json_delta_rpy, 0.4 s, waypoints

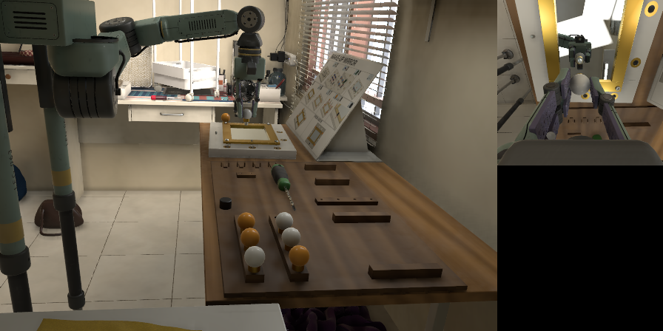R 574 305 114, 0 -1 -100, 100 2 0, 27. Base. Camera 492 -881 366, 7 94 -33, 100 -6 5

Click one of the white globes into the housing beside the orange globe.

{"arm": {"position": {"x": 10.2, "y": 145.8, "z": -1.7}, "rotation": {"roll": 0.5, "pitch": 0.1, "yaw": -0.5}, "grip": 0.00}, "base": {"forward": -0.2, "left": 0.0, "turn_left": 0.0}}
